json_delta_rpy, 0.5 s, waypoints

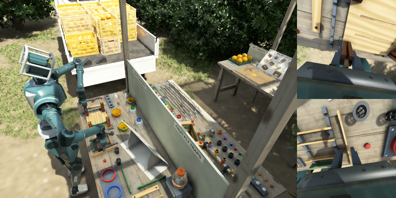R 339 -376 72, -1 0 -100, 7 -100 0, 26. L 288 115 108, 0 0 -100, 0 -100 0, 30. Base. Camera 268 -1409 1297, 33 72 -61, 91 -41 0

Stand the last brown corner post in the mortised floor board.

{"right": {"position": {"x": 0.4, "y": -0.9, "z": -11.5}}, "left": {"position": {"x": 0.1, "y": 0.0, "z": -0.4}, "rotation": {"roll": -0.1, "pitch": -0.1, "yaw": 0.0}, "grip": 0.00}}
